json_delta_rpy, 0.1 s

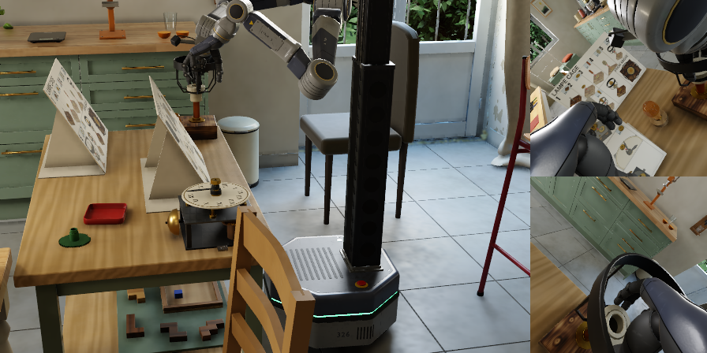R 505 40 977, 0 0 -100, 25 -97 0, 57, tips 15 11 124, 24 83 125, 6 83 125, -10 43 56, -22 42 51. L 483 282 1060, 0 0 -100, -94 34 0, 74, tips 15 -2 125, 24 -91 126, 6 -91 126, -10 -40 66, -21 -39 59. Base. Camera 577 2427 1576, -12 -92 -36, -99 13 1

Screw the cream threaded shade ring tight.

{"right": {"position": {"x": -0.3, "y": 0.5, "z": -0.2}, "rotation": {"roll": 0.0, "pitch": 0.3, "yaw": 11.0}, "grip": 0.66, "thumb": {"thumb_x": -0.1, "thumb_y": -1.9, "thumb_z": 0.0}, "index": {"index_x": 0.0, "index_y": 1.4, "index_z": 0.0}, "middle": {"middle_x": 0.0, "middle_y": 1.5, "middle_z": 0.0}}}
